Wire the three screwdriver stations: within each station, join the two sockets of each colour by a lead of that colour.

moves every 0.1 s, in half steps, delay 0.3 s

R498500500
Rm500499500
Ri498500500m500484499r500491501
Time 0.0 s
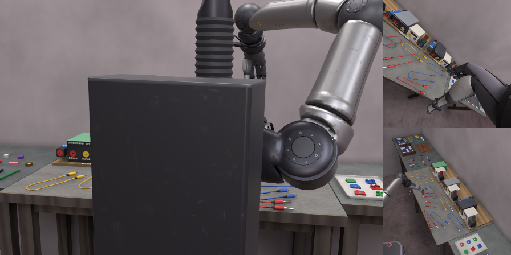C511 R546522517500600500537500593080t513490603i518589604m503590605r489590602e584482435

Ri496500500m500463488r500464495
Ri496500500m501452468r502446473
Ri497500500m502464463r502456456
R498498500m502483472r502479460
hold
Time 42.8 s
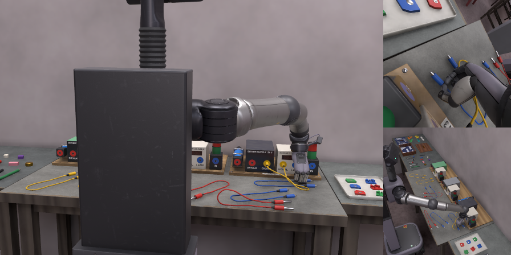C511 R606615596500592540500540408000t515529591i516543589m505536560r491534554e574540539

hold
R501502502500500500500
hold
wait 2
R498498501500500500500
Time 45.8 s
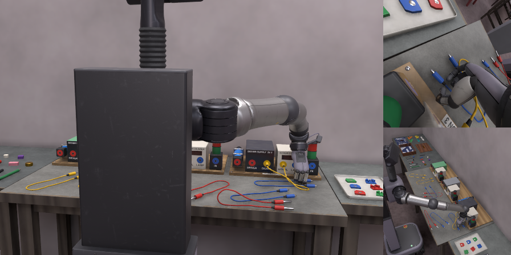C511 R606614598500592540500540408010t514522591i515555591m505536562r491534555e574540539

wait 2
R503522496t500505500i499502502
R503524496i500497501
R504526498i500497501
R504524503i500497501
Rt500501500i500497502
Rt500501500i500498502
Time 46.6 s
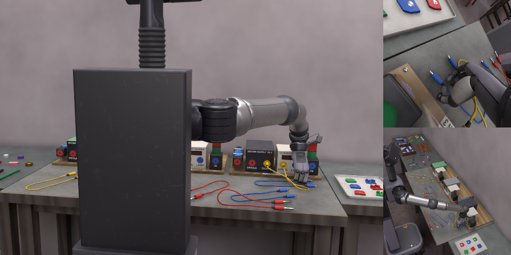C511 R606614597500592540500540408005t514526591i515551591m505536562r491534555e574540539

Rt500502500i500498502
Rt500499500i500498502
Ri500498502
Ri500498502
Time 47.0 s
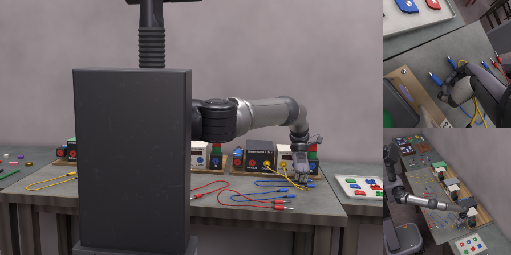C511 R606615596500592540500540408001t514528591i516546590m505536562r491534555e574540539

Rt501505498i500502501
Rt501507498i500501501m500500498r500500498
Rt501508498i500501501
Rm500500498r500500497
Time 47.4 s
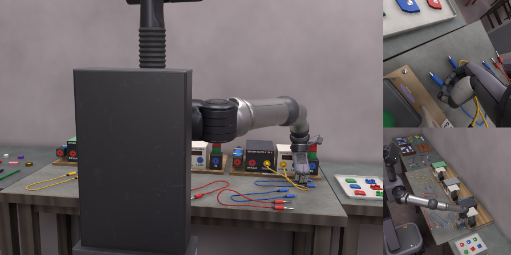C511 R606615596500592540500540408000t514526591i517540589m505536562r491534555e574541539

Rm500500498
hold
hold
Rt501507496m500500499
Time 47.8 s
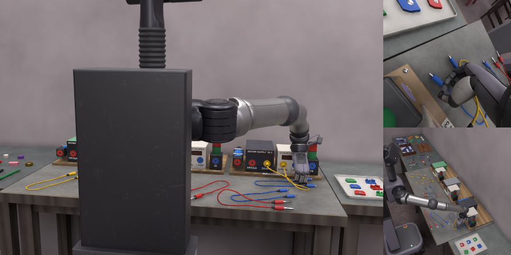C511 R606615597500591541500541409000t514529591i517541588m505536560r491534553e574540539

hold
Rt501508496i499501502m500501498r500501499
R501502502500500500500i500500502r500501498
hold
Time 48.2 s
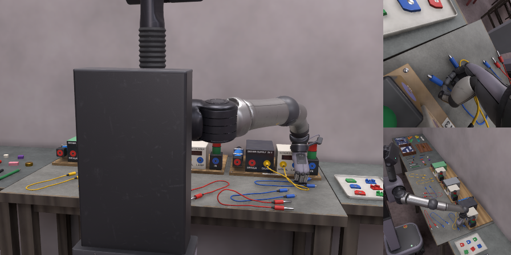C511 R606615597500591541500541409000t514529591i517540587m505536559r491534552e574540539

R499502503t502509495i500499501m500500499
Rt502510495i500497500m500500499r500500499
hold
R498498501t502511494i500496499m500500499r500500499
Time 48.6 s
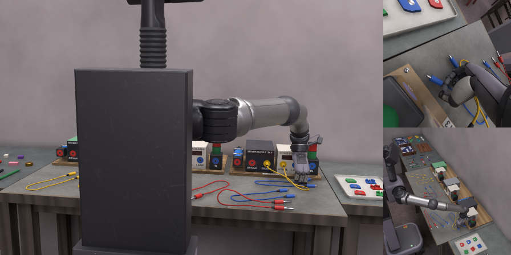C511 R607615597500591540500540409000t514530591i517540588m505537557r491535550e574540539

Rt503512494i501495499m500500498
Rt503513493i501494498r500501499
R499500498t503513493i501493497r500501499
Rt502513493m500500499r500501498
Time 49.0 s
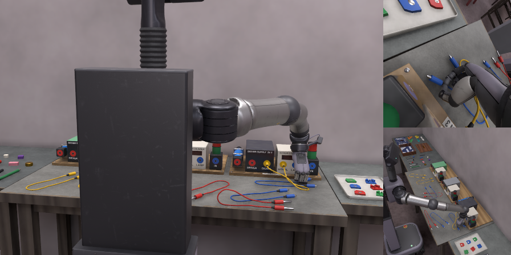C511 R607615597500591541500541409000t514531591i518539588m505537556r491535549e574540539

Rt502511494i502492495
Ri502492494
R500504500i502493494m500500499
R500510500t501506496i501498497m500500501r500499501
R498516501t500495500i499509501m500498503r500498505
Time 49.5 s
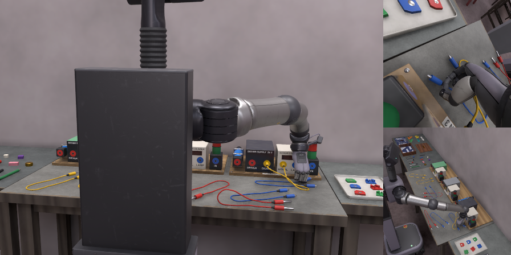C511 R607614597500591541500541409000t514533589i517540590m505537554r491536548e574539538

R500518500t500487502i498517502m500500506r500499506
R500516500t500486503i498519503m500500505r500500506
Rt500489502i497521505m500500505r500499504
Ri496521507m500500504
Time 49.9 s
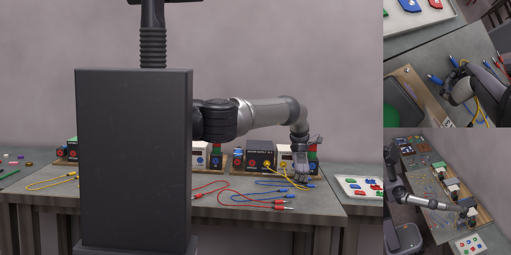C511 R607615597500591541500541409000t514533588i517541588m505537555r491535549e574540539

R497516495501500502500t501499500i496521507
Rt500501500i495522507
R498514496t500502500i494523507
R498510496i494523507
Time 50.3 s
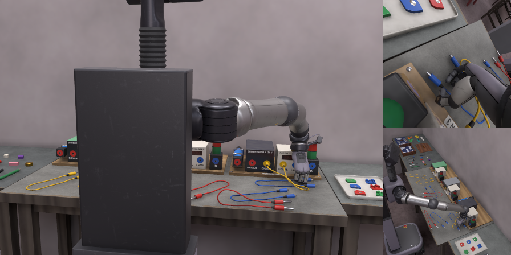C511 R607615598501591541500541409009t514520591i516547587m505536561r491534555e573541540

R498500496i494523506
R500490496i495522504
R500476496t500501500i496518503
R500464496i496513502
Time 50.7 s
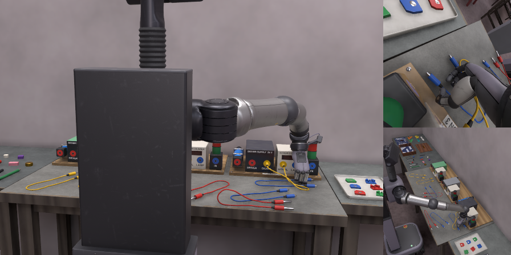C511 R607614598500591541500541409011t514521591i515553590m505537562r491533555e574540540

R499460498i497505501
R497462499i500491499
R497474499i502485497
R497484499i502486497
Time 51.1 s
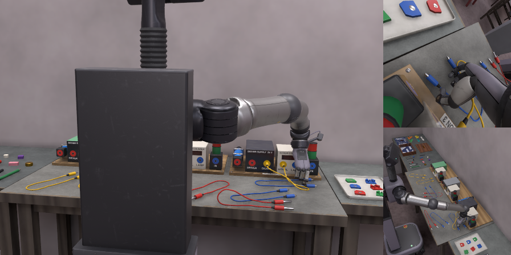C511 R607611597500591540500540409020t514522591i512573595m505537562r491533555e575538538

Ri501491497
Rt500500499i501496499
hold
hold
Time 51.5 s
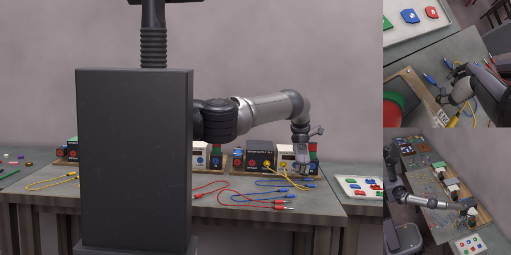C511 R607606597500591541500541409013t514522591i514560593m505537562r491533555e576535536

hold
hold
R501512506501496488500t500501501
R503528512499492476500t500502500i500496499m500500499
R505542515500490471500t500501500i500497500m499500500
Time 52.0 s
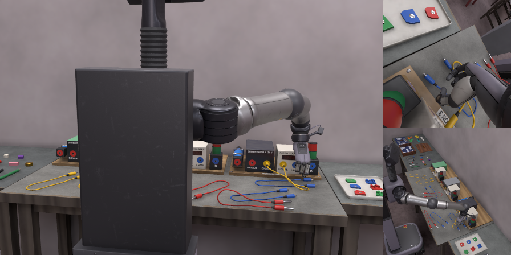C511 R607606597500591541500541409011t514522590i515557592m505537562r491533555e576535536

R504544513500490473500t500502499i500497499m500500499
R502536508500494482500t501507497i501493497m500500498r500501498
R499524503t501500500i500498500m500500501r501500500
R497512499500498496500t501504499i501495499m500500499r500500499
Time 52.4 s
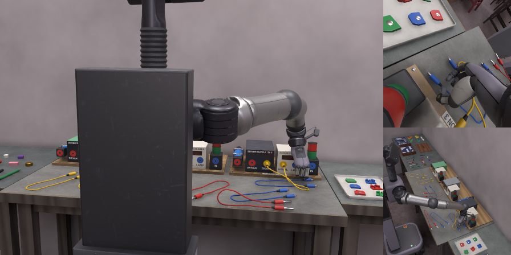C511 R608611599509591541508540409009t514524590i515554591m505536562r491533555e575535538

R497504499t500498502i499504502m500500502r500500501
Ri499505502
Ri499507503r500500501
Ri499507503
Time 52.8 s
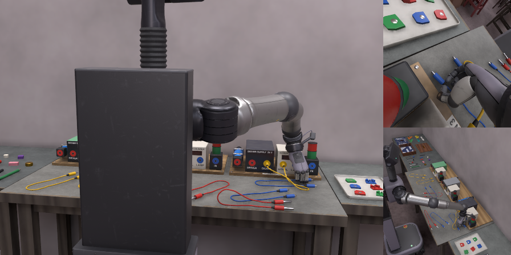C511 R608614600514590541513540409002t515527589i516549590m505536561r492534554e573537540

Ri499507503
hold
Ri498507503
Ri498508503
hold
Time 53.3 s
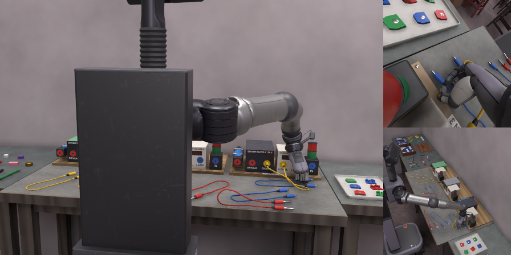C511 R608614600514590541513540409005t515526591i515551591m505536563r492534555e573537540

R499506498t500506500i500498501
R499510498i500496501
R499512498
Rt500503500i501496501
Rt500502500i501496500
Rt500498499i500500501
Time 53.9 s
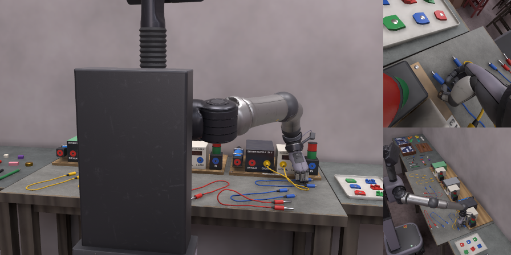C511 R608614600514590541513539409000t515530591i515549591m505536563r492534555e573537540

Rt500502498i500498499m500500499r500500499
Rt501503497i500499499m500500498r500500498
Rt500504498i500498499m500500497
Rr500500498
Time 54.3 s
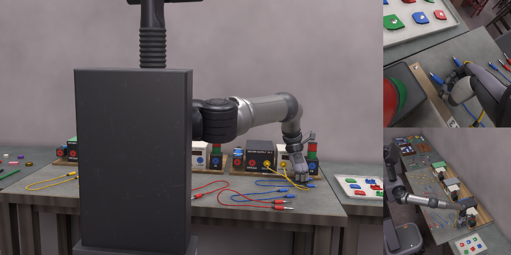C511 R608614600514590541513539409000t515530591i516545591m505536563r492534555e573538540

Rm500500498
Rr500501499
Rm500500499
hold
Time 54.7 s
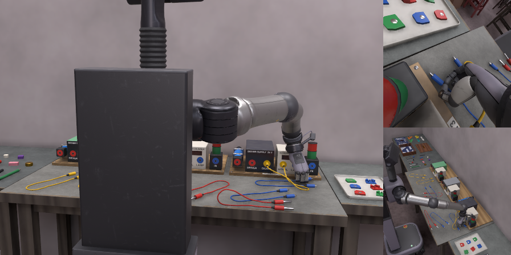C511 R608615600514590541513539409000t514531590i516544590m505536560r492534553e573538540

hold
hold
R499500503500500500500
hold
hold
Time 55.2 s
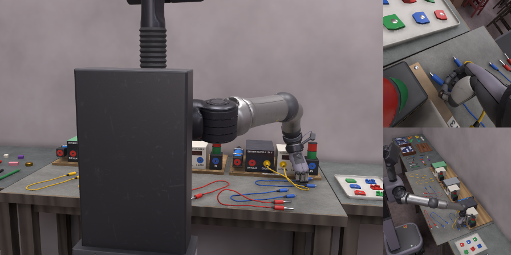C511 R608615600514590541513540409000t514531590i516544590m505537559r492535552e573538540

hold
hold
R498498501500500500500
hold
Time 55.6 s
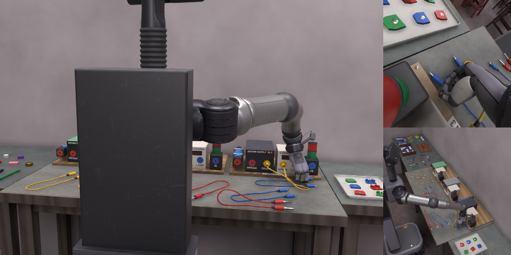C511 R608615600514590541513539409000t514531590i516544590m505536559r492535552e573537540

hold
hold
Rt501503499i500499500
hold
Rt501503499i501498499r500500499
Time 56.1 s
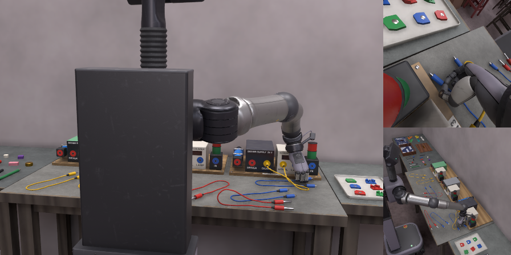C511 R608614600514590541513539409000t514532589i516544590m505536559r492535552e573537540

Ri501497499m500500499
Rt501503499
R497500499t500501499i499499499
R497504499t500496501i499506501m500500502r500499502
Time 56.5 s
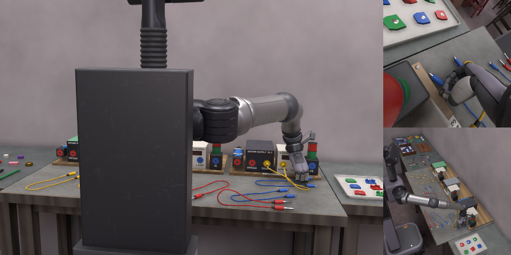C511 R608614600514590541513539409000t515534589i516543590m505536559r492535552e573537540

R497506499501500502500t499490501i498512501m500500504r500499504
Rt499489502i498513502m500500502
Rt500490502i498514503m500500502
R498506496t500496501i498514503m500500502
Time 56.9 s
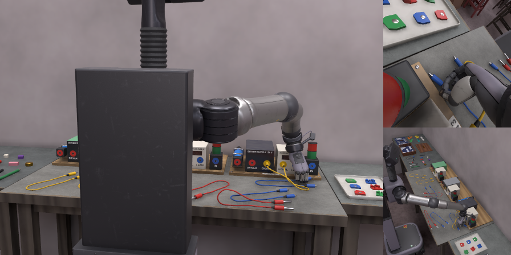C511 R608615600514590541513539409000t515533589i516543590m505536558r492534552e573538540

Ri497514503
Ri497514503
Ri497513504
Ri497512504
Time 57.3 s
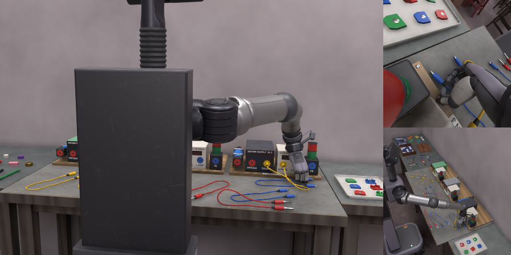C511 R608614601513590541513540409008t514522591i516550589m505536562r492534555e573538540

Ri498512504
hold
Ri498512503
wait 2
R500514496t500505500i499501502
R500518496i500498501
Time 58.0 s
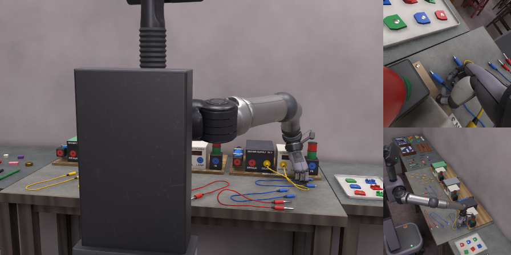C511 R608614601513590541513539409011t514522591i515556591m505536563r492534555e573538540

Ri500497501
Ri500497501
Rt500502500i500497502
hold
Rt500502500i500497502
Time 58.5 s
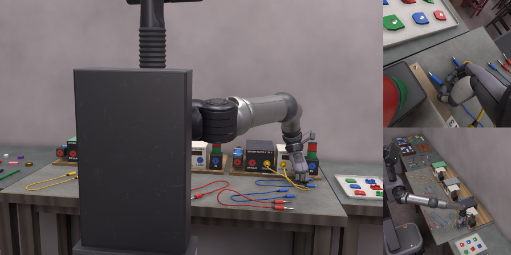C511 R608614599514590540513539409004t514527591i515551590m505536563r492534555e573538540

Rt500503499i500497501
R498514505t500504500i500497501
Rt500499500i500497501
Rt501502498i500501500m500500499
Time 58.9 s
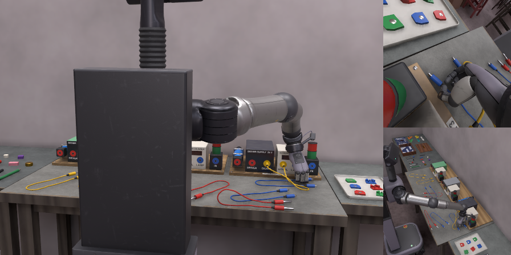C511 R608614599514590540513539409000t514529591i516546591m505536563r492534555e573538540

Rt501503498i500500499m500500498r500500498
Rt501506497i500499500
Rt500505499m500500498r500500498
Rm500500498r500501498
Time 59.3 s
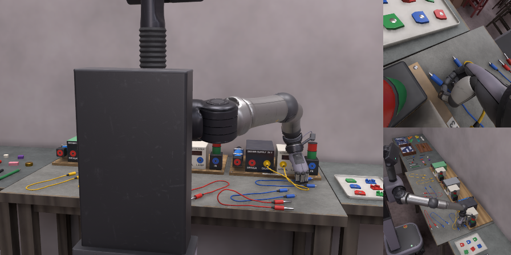C511 R608615599514590541513539409000t514529590i516542589m505536562r492534555e573538540

Rm500500498
Rt501505498
Rt501506497i500499501m500500498r500500499
hold
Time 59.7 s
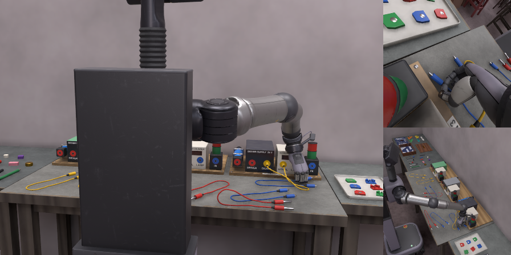C511 R608615600513590541513540409000t514530590i517541588m506536560r492534553e573538540

Rt501508496i500498500m500500498r500500498
R501500502
hold
Rt502510495i501496499m500501498r500501499
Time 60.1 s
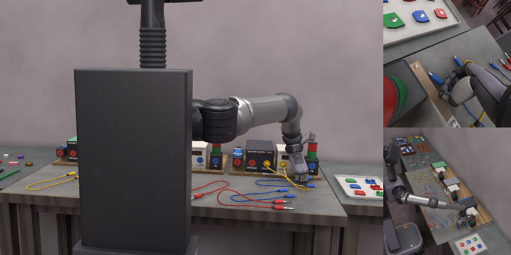C511 R608615600513590541513540409000t514530591i517540588m506537558r492535551e573538540

Rt502510495
R497502499t502511495i501495498r500501499
R500498500i501494497m500500499r500500499
R500500500t502512494m500500499r500500498
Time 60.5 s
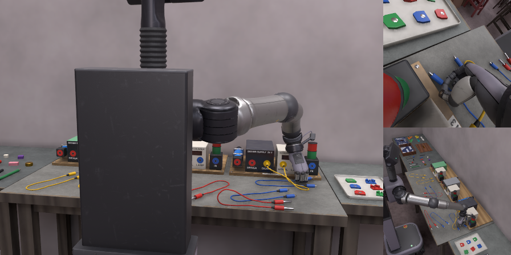C511 R608615600513590541513540409000t514531590i517540589m506537556r492535550e573538540

R500500500t502512493i502492496m500500498
Rt502513493
Rt502512493
R497504499t502510494i502494495
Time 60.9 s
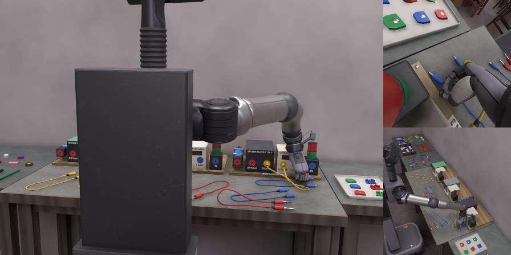C511 R608614600513590541513540409000t514532590i517541589m506537555r492536548e573538540

R497508499t501502498i501501499m500500502r500499502
R497512499t500492500i499512501m500499504r500499504
Rt499486503i498517503m500499505r500500506
Rt499487503i497518503m499500505r500499505
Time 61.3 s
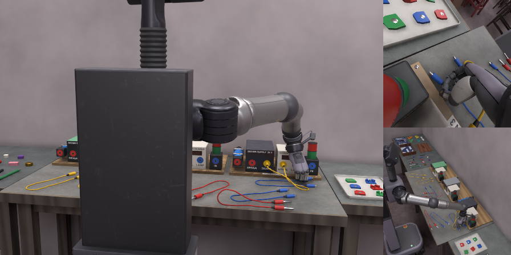C511 R608614600513590541513540409000t515534589i516541589m506538553r492536547e573538540

Rt500493501i497518505m499500505r500499504
Ri496517504m500500504
R500512496i496517504m500500502
Rt500501500i496517505m500500501r500500501
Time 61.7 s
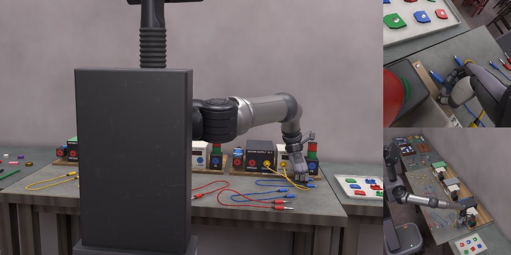C511 R608614601514590541513540409008t514521591i516549588m505537559r492534554e573538540

Rt500501500i496516505
Ri496516505
hold
Ri496516504
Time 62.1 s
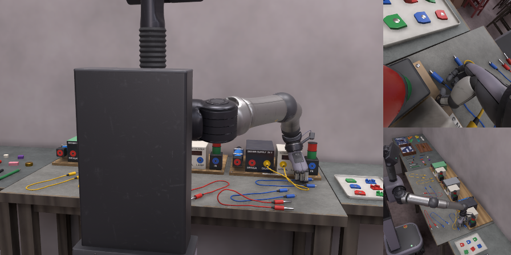C511 R608614601513590541513539409011t514521591i515554590m505537562r492534555e572538541

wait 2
R499520494t500505500i499502502
R499524494i500499501
Ri500498501
R500522500t500503500i500499501
Ri500499502
Rt500502500
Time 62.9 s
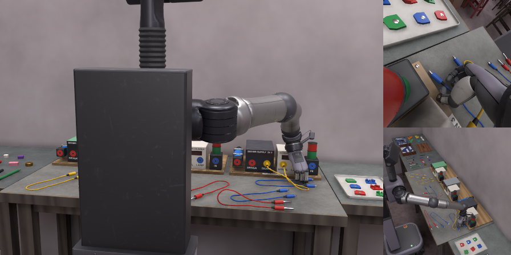C511 R608614600514590540513539409006t514525591i515552591m505537562r492534556e572538541

Rt500503500i500500503
Rt500504500i500500503
Rt500500499i500500502
Rt500499500i500499502
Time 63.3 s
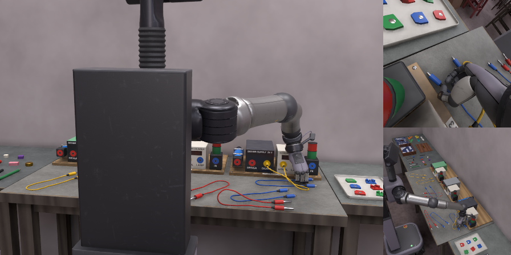C511 R608615599514591540513539409001t514528591i516547589m505537562r492534556e573538540

R501518506503500501500
Rt500499500i499500502
Rt500503499i499503502
Rt501507497i500500499m500500499r500500498
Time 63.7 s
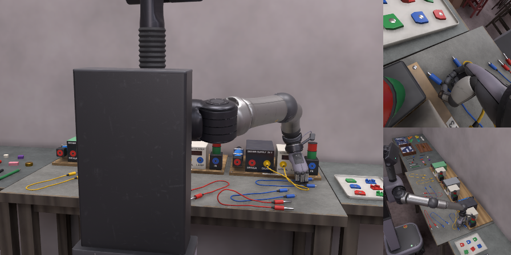C511 R608615599514590540513539409000t514529590i516544590m505537562r492534556e573538540

Rt501506498i500501501m500500498
Rm500500497r500500498
Rr500500498
Rr500501498
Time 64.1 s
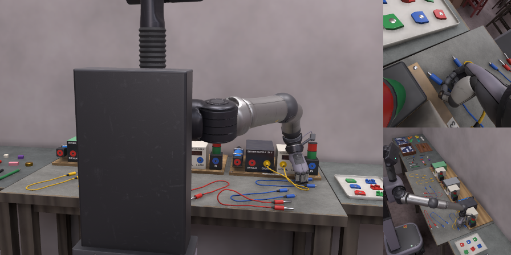C511 R608615599514590541513539409000t514530590i517542588m505537562r492534555e573538540

Ri499501502m500500499
hold
R499502503500500500500
R499502503
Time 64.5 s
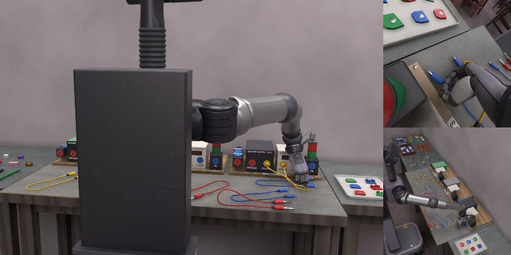C511 R608615599514590541513539409000t515532590i517542588m505537559r492534552e573538540

Ri500500502
hold
R498500501500500500500t501504498
Rt501505498i500499501m500500499r500500499
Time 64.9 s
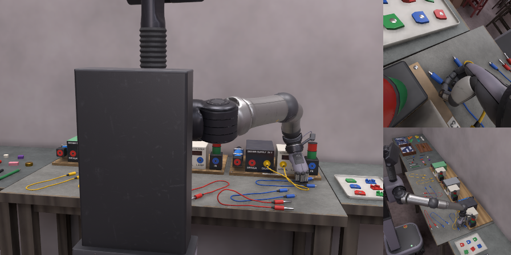C511 R608615600514590541513539409000t515532590i517542588m505537559r492535552e573538540

Rt501506498i500498500
Rt501506497m500500498
R498498501i500497499r500500499
hold
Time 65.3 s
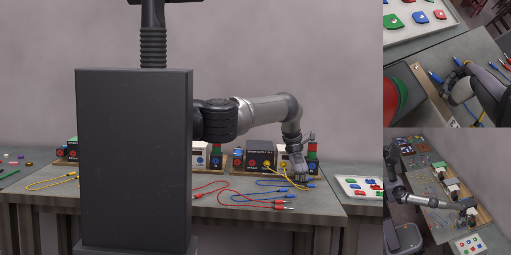C511 R608615600514590541513539409000t515532590i517542589m505537558r492535551e573538540

hold
R499500498
Rt501506497
R500508500t500503498i500501500m500500501r500500501
